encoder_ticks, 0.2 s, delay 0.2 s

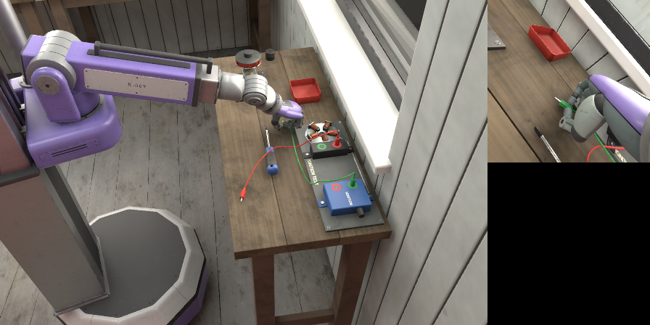R joints 19 76 28 21 -43 -35, 626 -138 7, 0 0 -100, 100 8 0, 0, tips 18 37 104, 20 57 103, 6 35 83, -8 30 75, -18 31 67. Torso joints 630. Camera 175 -1084 950, 21 66 -72, 93 -36 -6
2267,2914,28,2285,1557,1652,0,18,37,104,20,57,103,6,35,83,-8,30,75,-18,31,67,630

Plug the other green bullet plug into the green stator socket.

2266,2944,23,2273,1528,1668,0,19,46,99,20,50,100,6,34,80,-8,30,71,-17,32,65,630
